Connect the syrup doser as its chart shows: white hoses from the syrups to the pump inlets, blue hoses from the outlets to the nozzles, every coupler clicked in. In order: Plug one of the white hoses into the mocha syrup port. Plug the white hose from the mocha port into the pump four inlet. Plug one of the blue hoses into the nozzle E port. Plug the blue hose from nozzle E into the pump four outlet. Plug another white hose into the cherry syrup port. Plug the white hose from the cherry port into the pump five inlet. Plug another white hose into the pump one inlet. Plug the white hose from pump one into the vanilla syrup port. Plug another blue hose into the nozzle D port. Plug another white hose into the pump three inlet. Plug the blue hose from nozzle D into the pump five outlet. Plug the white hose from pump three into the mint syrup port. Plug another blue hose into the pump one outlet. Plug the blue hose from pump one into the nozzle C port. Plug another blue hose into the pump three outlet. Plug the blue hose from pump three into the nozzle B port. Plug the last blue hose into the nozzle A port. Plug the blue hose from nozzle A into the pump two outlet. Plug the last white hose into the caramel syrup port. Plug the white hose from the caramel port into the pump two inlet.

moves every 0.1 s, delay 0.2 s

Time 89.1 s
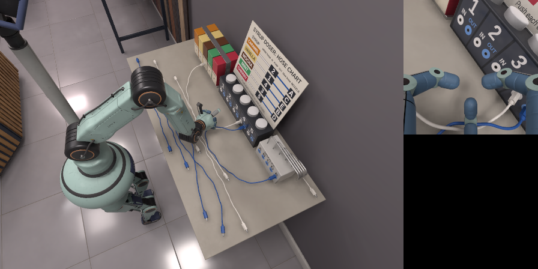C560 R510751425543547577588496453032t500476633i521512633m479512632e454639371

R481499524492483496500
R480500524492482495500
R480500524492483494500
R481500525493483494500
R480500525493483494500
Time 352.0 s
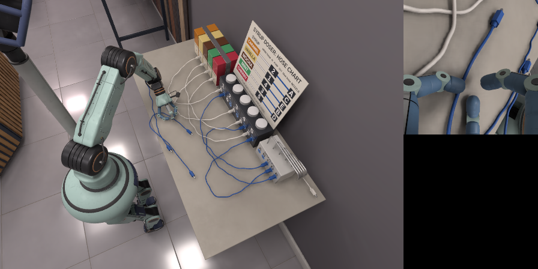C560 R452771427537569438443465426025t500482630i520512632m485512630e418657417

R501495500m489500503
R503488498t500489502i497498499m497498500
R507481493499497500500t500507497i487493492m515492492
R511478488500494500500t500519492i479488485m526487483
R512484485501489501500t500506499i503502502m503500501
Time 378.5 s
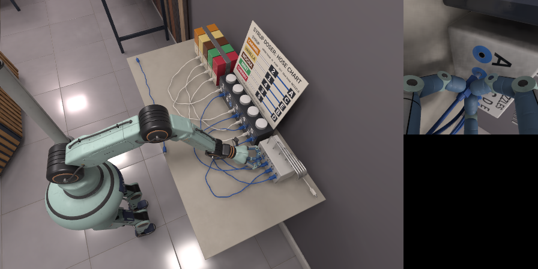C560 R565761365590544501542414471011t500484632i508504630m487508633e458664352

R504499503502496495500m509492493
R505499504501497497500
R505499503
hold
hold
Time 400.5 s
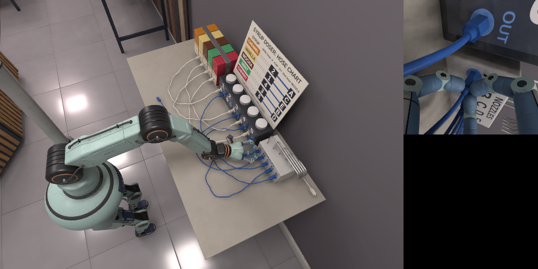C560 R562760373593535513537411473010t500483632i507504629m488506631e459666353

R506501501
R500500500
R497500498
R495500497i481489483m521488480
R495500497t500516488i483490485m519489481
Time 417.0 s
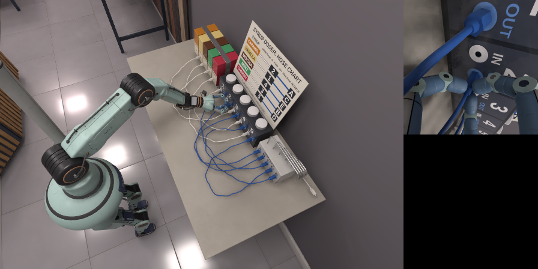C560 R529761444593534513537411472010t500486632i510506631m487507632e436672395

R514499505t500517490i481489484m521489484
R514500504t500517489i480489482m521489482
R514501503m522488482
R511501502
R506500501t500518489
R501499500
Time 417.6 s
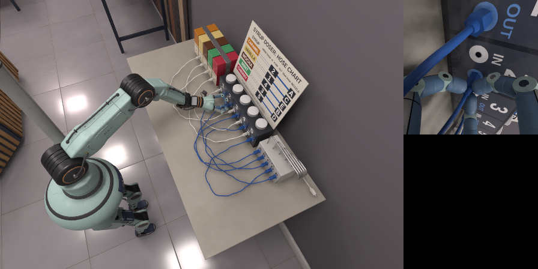C560 R529761444593534514536411472010t500486631i510505631m487506631e436672395

R497499499
R496500498t500516489i481489484m520489482
R497500498t500515489i483490486m519489483
Rt500512490i486492489m516490485
Rt500510492i489493492m514492488
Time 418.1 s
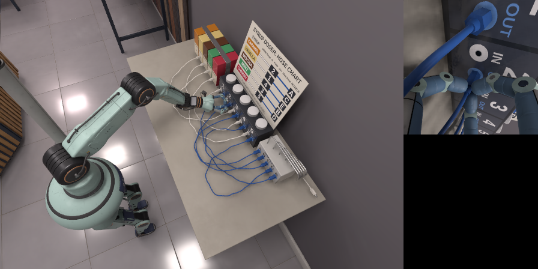C560 R528761444593533514536411472009t500487633i509505631m488507634e435671395

Rt500509493i491495494m512493489
Rt500506496i494497496m507495494
R498500499t500501499i499499499m501499499
R497498500t500498500i501501500m498501500
R493493502t500496500i503502500m496502500
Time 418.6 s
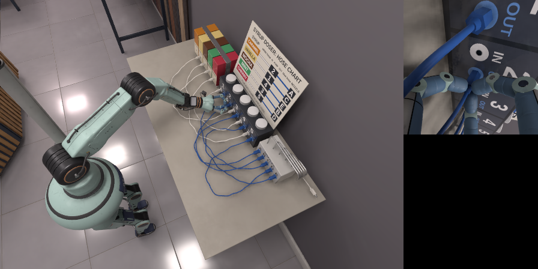C560 R528761444593533514536411472009t500487633i509505631m488507634e435671395

R488486502t500492500i508504501m493504500
R483479498t500490500i511506501m492505500
R478474490t500493499m494504499
R475470480
R474468473t500494500i507504501m494503500
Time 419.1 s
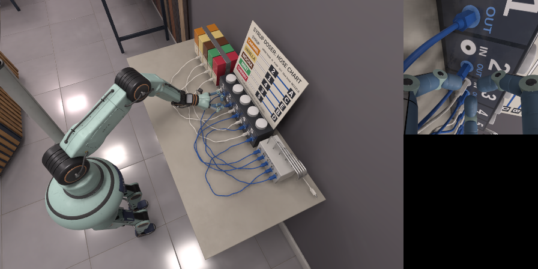C560 R522754443593533514536411472026t500478633i517509632m481511633e432665394

R473468469t500495500m495503500
R473469467m496502500
R474469467
R475470468
R477473471
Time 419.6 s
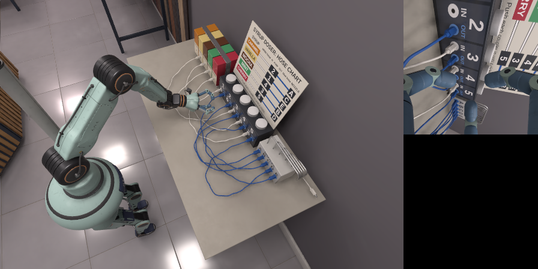C560 R508737427593533514536411472041t500471633i525514633m475514633e424642386

R480477475
R486482481
R491489488
R496495495
hold
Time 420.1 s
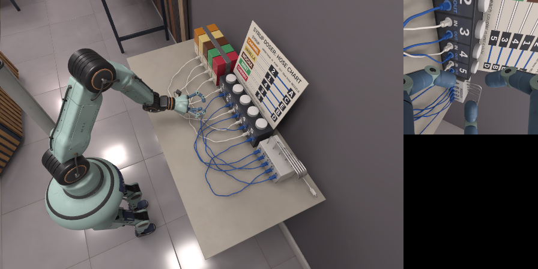C560 R497724414593533514536411472042t500471633i525514633m475515633e416627374

hold
hold
B502498500
B505494500
B509488500
B513482500
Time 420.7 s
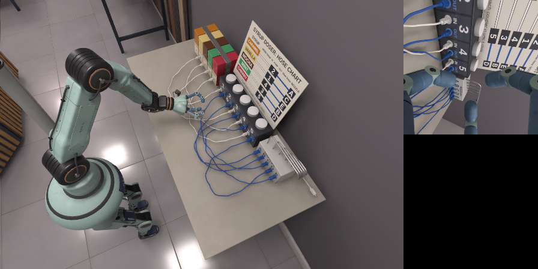C560 R497724413593533514536411472042t500471633i525514633m475515633e415625373

B517477501
B521473501
B523470501
B525467500
B527465500
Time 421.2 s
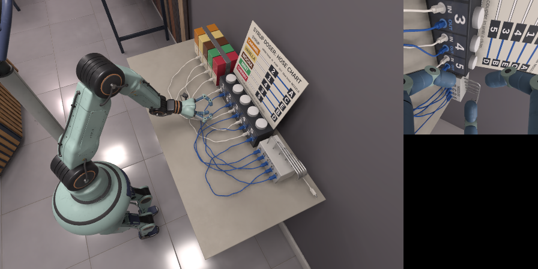C560 R508724408593533514536411472042t500471633i525514633m475515633e426625367

R500500499 B528464501
B528464501
B528464501
B526465500
B525467500
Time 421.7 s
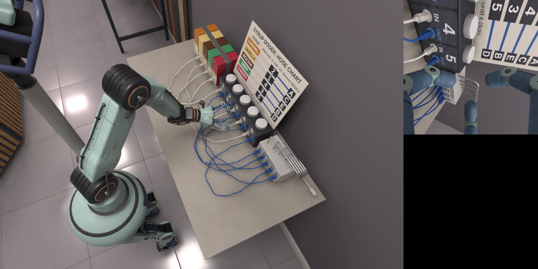C560 R529724397593533514536411472042t500471633i525514633m475515633e447625356

B523470500
B520474501
B517478501
B513483500
B509488500
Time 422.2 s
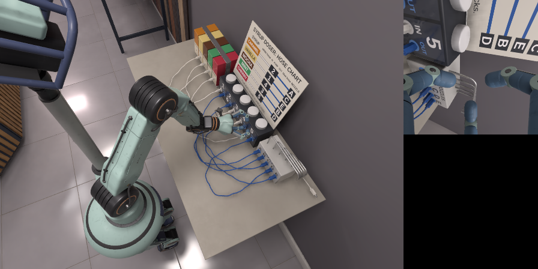C560 R548724387593533514536411472042t500471633i525514633m475515633e466625347

B505493500
hold
hold
hold
hold
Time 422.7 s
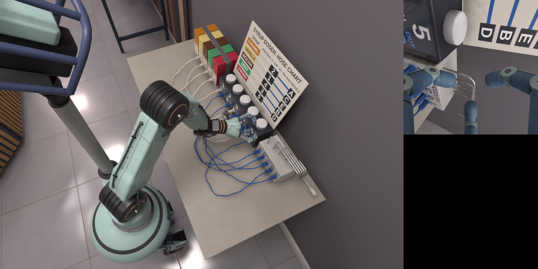C560 R554724384593533514536411472042t500471633i525514633m475515633e472625343

hold
hold
R502501499498499501500
R505503498495498501500
R509506496493498502500
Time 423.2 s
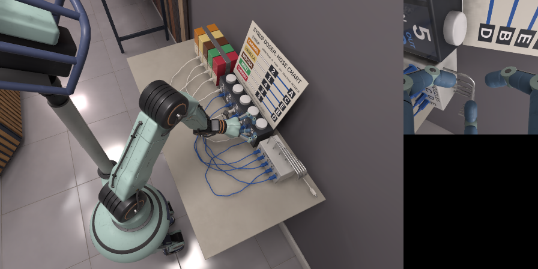C560 R554724384593533514536411472042t500471633i525514633m475515633e472625343

R513508495489496504500
R517509493486494505500
R520510490483493505500
R523512488480491506500
R526512486478488507500
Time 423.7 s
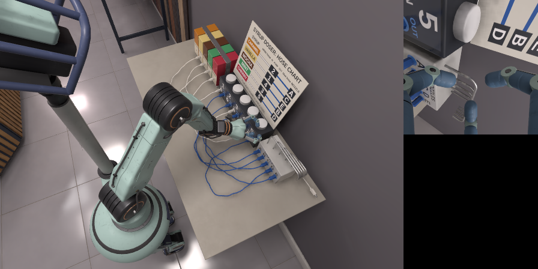C560 R560727382591540514542410490042t500471633i525514633m475515633e475626341

R527513482477486507500
R527513478476484507500
R528512475475481508500
R529510471474478508500
R536512466473476509500
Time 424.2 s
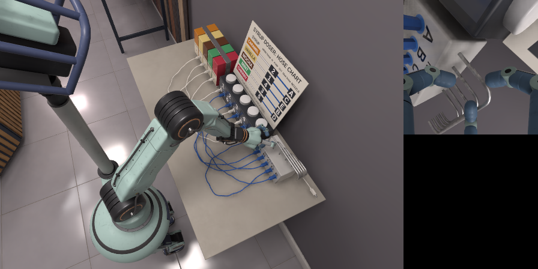C560 R573735373582555514548420537042t500471633i525514633m475515633e483628335

R543516459474475510500i485492497m492509507
R547517453474474510500i473483494m485513512
R548515447474472509500i459473492m480521515
R504506508506505501500i469477489m470524519 B500500500
Ri496496498m460525525
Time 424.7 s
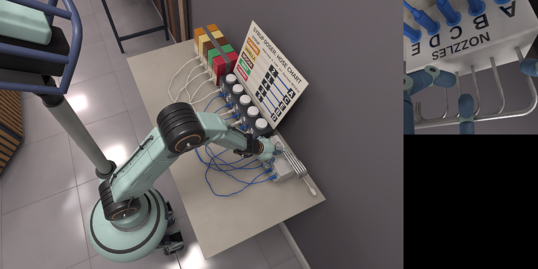C560 R580736358569570518523455586044t500471633i548531638m497498616e488627324

Ri505503502m459530518
Ri507504504m460531514
Ri504503502m462533512
R516503502496496504500m464533510
R518503501492489505500i501501500m465534507
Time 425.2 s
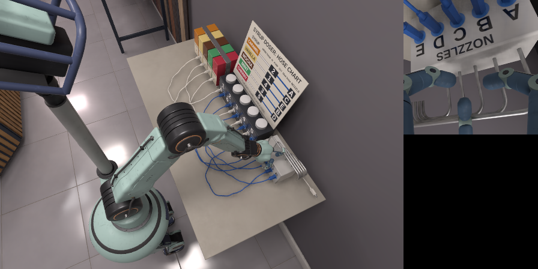C560 R577737360572567519527448581035t500471633i523513632m480503627e486626325

R520502500489484506500m467535506
R521502500488481506500m469537506
R522503502489483505500m469538506
R523503504490487505500m470539505
R522503510492489506500m469537505
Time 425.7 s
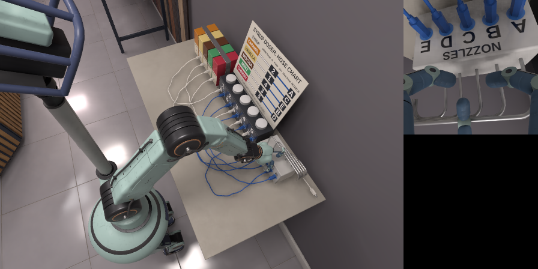C560 R576737358567570524512458590039t500471633i525515632m476503630e487626323

R521503514493490507500m469538504
R520503516493491507500m467537505
R518505521494492506500m463535506
R514508523494493506500m458533508
R506504504500500501500t500503500i498499500m455532512
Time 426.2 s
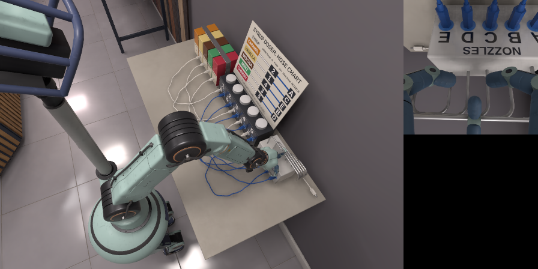C560 R579736353563573527496469595034t500471633i525515632m490513627e488625319

R505505504501502500500m453532513
Rt500502500m461519509
Ri499499500m468513509
Rm471511510
Rt500498500i502501500m471510510
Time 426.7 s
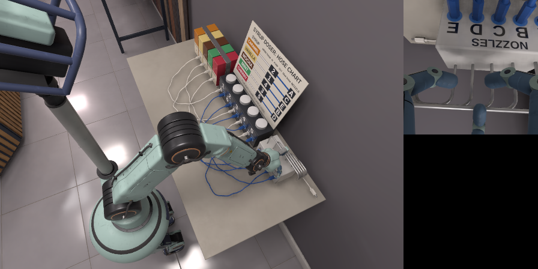C560 R580734351564571529491469595042t500473633i524514632m479526628e487624317

R510510511496498505500m472508510
R511510510494495505500t500498500m473507510
R513511509493493505500m474506511
R512512509492492505500m473505511
R510514508492492505500m472505512
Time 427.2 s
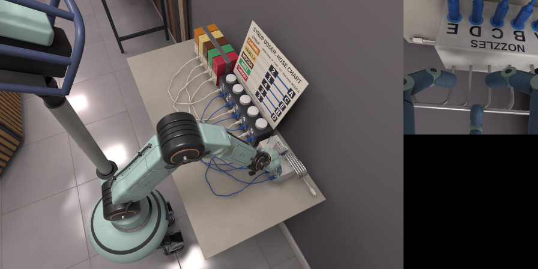C560 R580733352562573530487472595044t500472633i525515632m477523628e487624317

R509517508492492505500m469505513
R507518507492491506500m467505513
R508520506490489506500m466505514
R509521504488487506500m465507514
R510522504487485506500m466509515
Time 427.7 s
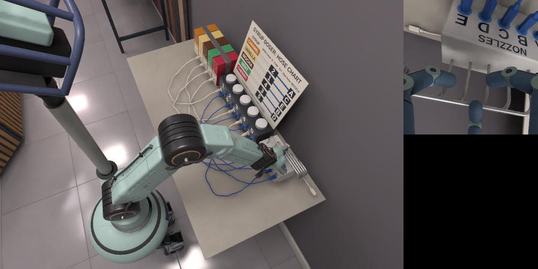C560 R581732353555577532470483594038t500471633i525515632m484516626e488624316

R511522503487484507500m465508514
R512523504486484507500m465508514
R513523505486484508500
R513524507486485508500m467507515
R514524507485485508500m469506515
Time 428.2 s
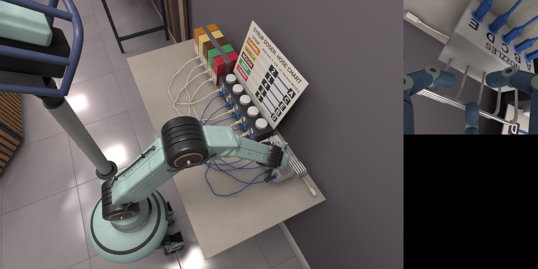C560 R581732351544584531445499583039t500471633i525515632m480513624e490626316

R513525508486485508500m470506515
R516527508487485507500m473506515
R526531506490489506500t500497501m477506516
R536537505492495506500m480504516
R510507505499500501500t500491504i499500500m485502516
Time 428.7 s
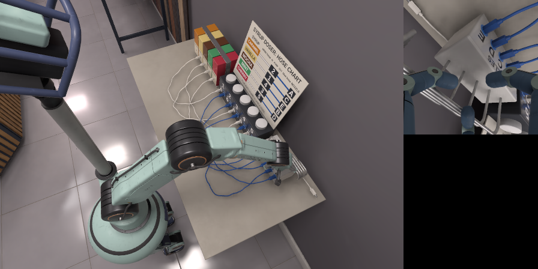C560 R581733349534590527424509564041t500475631i525515632m470512624e493629316

R507503509500501502500t500486506m487495513
Rt500491503m492491507
Rm492491504
Rt500492503m493489503
Rm493488501
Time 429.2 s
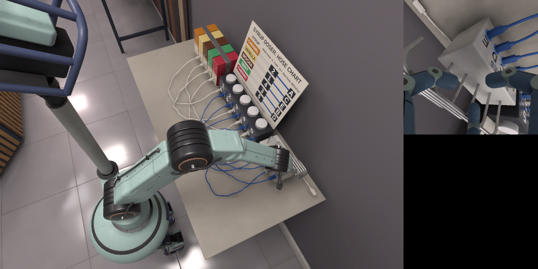C560 R582733347536588530423510562045t500473632i525515632m471522637e492627314

R510506509m494487500
R509506508m495486499
Rm495486498
R508506506t500497500i498498499m496492500
R503505504t500505497i491494495m508491497
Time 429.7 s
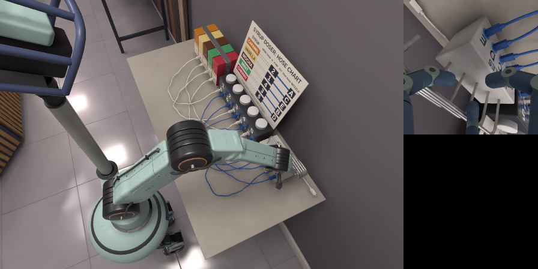C560 R581733347535589531423509563046t500470634i525515632m472519637e492627314

R496505501t500512494i484490491m517488492
R486504496t500513493i484491490m520486489
R476501488t500510496i492496496m514491488
R470495477t500492504i514508507m490506502
R470493469
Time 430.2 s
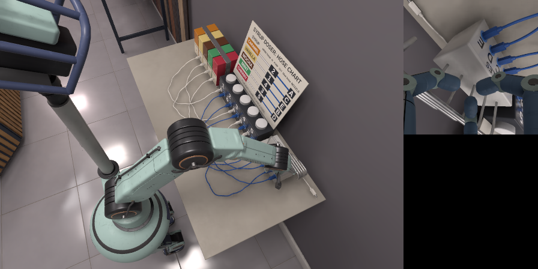C560 R579734346534590528422510562018t500479628i511506625m485509630e490625314

R474492460i514508507
R477491453499500501500
R479491452
R481491456
R485493464
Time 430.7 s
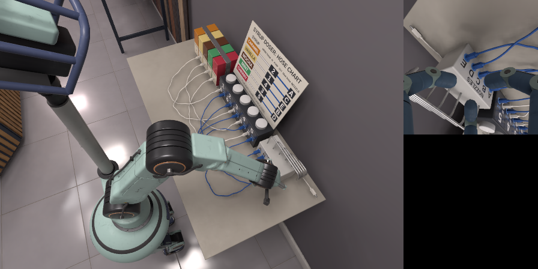C560 R565730328533590527422510562040t500472632i524514632m476514632e479617306

R489495472
R494498486
R499499496
hold
hold
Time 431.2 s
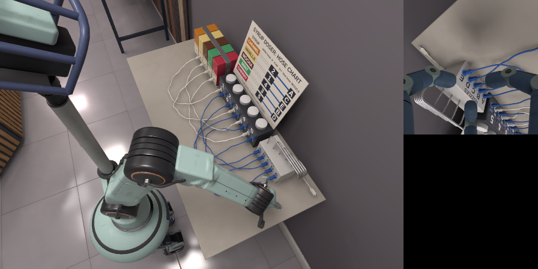C560 R558727311533590527422510562041t500471632i525514632m475514632e472613299

R500500500
hold
R499500499
hold
hold
hold
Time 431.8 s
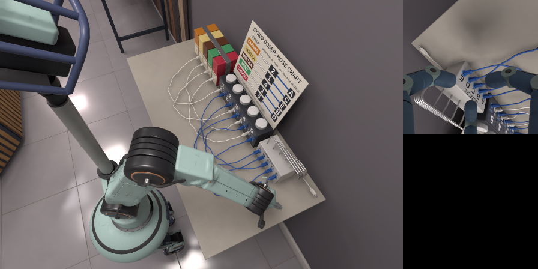C560 R558727310533591527422510562041t500471632i525514632m475514632e472613299

R501500500
R504499500500500499500
R508498500500500497500
R514496500500500494500
R520494499501501492500
R525492497500501490500
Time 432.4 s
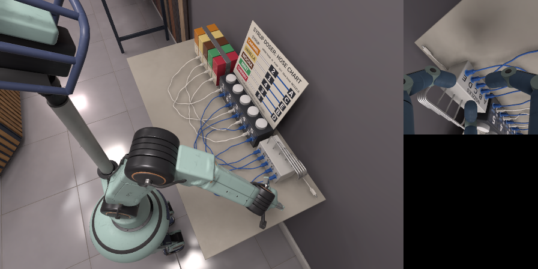C560 R561726310536589527422512562041t500471632i525514632m475514632e473613299

R530491494499501488500
R534489491498503487500
R536487486497504486500
R536487482495505486500
R536487476493507486500
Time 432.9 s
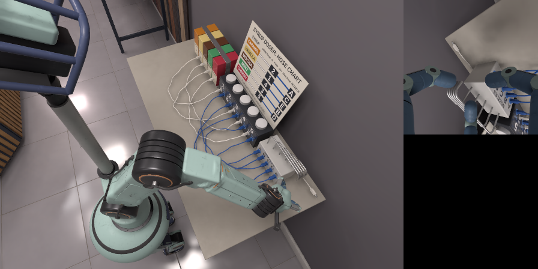C560 R577721308554581525428528564041t500471632i525514632m475514632e476615299

R533488472491508488500
R529490467490510491500
R526492463489511493500
R520497462488511496500
R514501463488512500500
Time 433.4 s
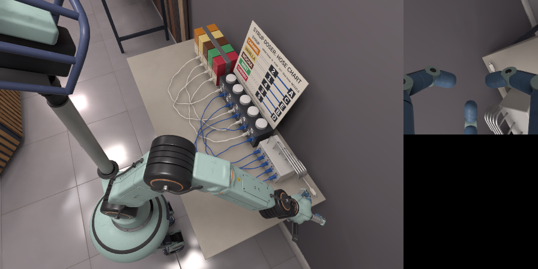C560 R595715293572570505446551566041t500471632i525514632m475514632e481618298

R507506465490511504500
R501510470492510508500
R496516476495508513500
R492520484498506515500
R489522492501503515500
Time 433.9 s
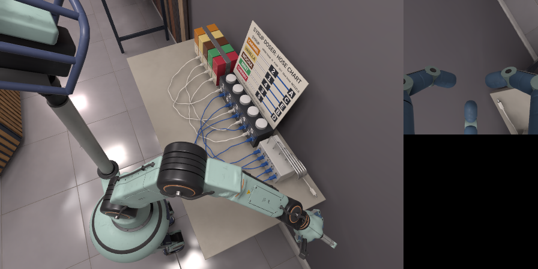C560 R600719274566572479455561565041t500471632i525514632m475514632e488623296

R488523501504501515500
R489522508506498515500
R490520515508495514500
R492517520511494512500
R495514524513492510500
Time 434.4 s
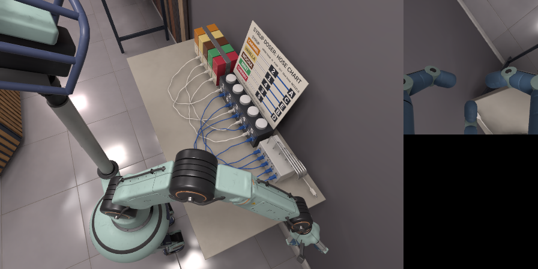C560 R594731273543588482441543568041t500471632i525514632m475514632e494628295

R497510526513491507500
R499506526512491505500
R501503524512492503500
R502501522511493502500
R502500518510493501500
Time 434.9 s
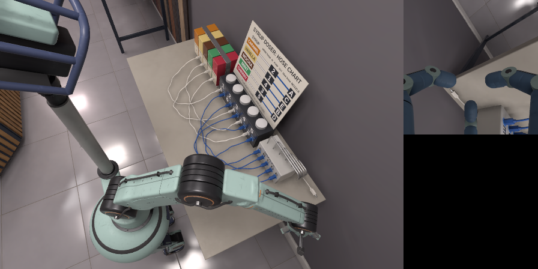C560 R591737287530595507426519565041t500471632i525514632m475514632e498632293

R503499515508494500500
R502499511506496499500
R501499507
R501499502502499500500
hold
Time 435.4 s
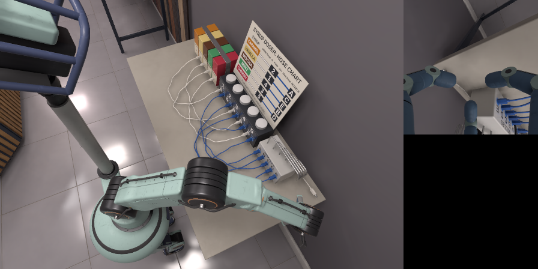C560 R592737296528593523420509559041t500471632i525514632m475514632e500634293

R500500500500500500500
hold
R500501500
R506505503
R513510508
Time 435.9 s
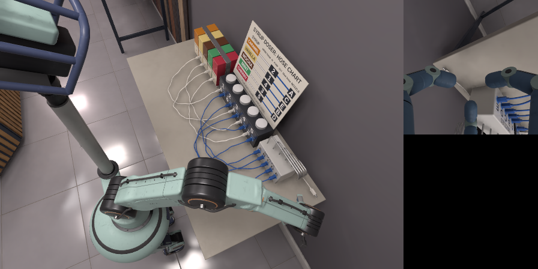C560 R592736296527593524420508559041t500471632i525514632m475514632e501634292

R521517514
R527521518
R530524521
R531526524
R531527525
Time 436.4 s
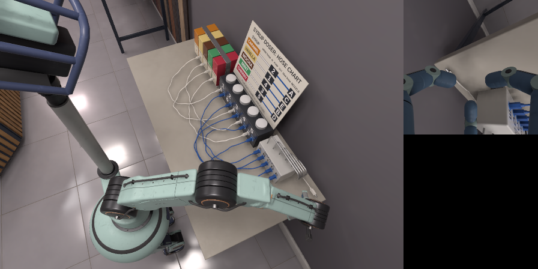C560 R602744303527593524420508559041t500471632i525514632m475514632e508643294

R529528526
R525526526
R520523524
R514518520
R509513514
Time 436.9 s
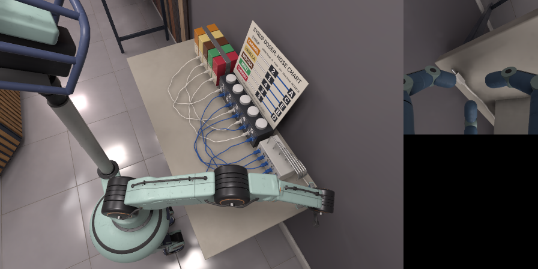C560 R617758317527593524419508559041t500471632i525514632m475514632e519664301

R505507508
hold
R500500500500500499500
hold
R500499500
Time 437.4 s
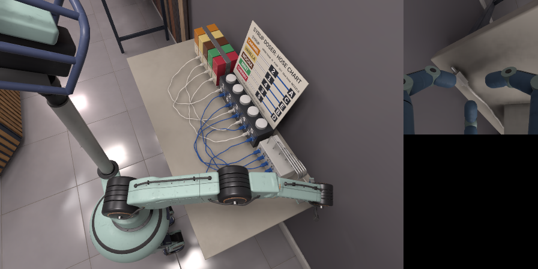C560 R620763322527593524420508559041t500471632i525514632m475514632e522673304

hold
hold
R505502504500501500500
R511505508
R515508512501501500500
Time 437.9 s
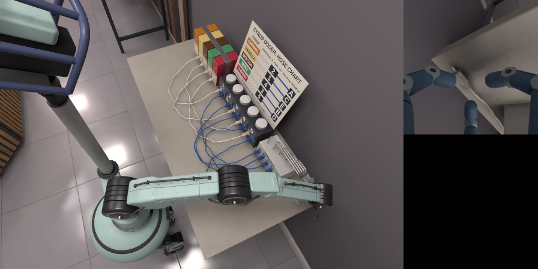C560 R620763322528593524420509559041t500471632i525514632m475514632e522673304

R515509513501501501500
R511512510
R508514506500501500500
R504513503
R502511501
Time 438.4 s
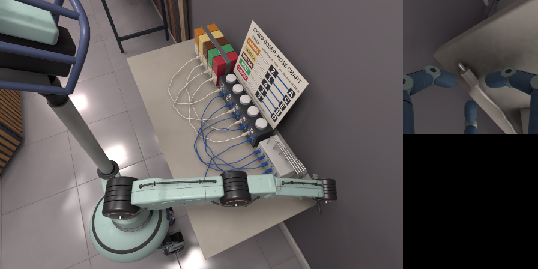C560 R626768328527593524421507560041t500471632i525514632m475514632e525690306

R501506500
Rt500507500i495497500m505497500
R500503500t500513500i491494500m510494500
Rt500512500i491494500
R500503500t500509500i490494500m510494500
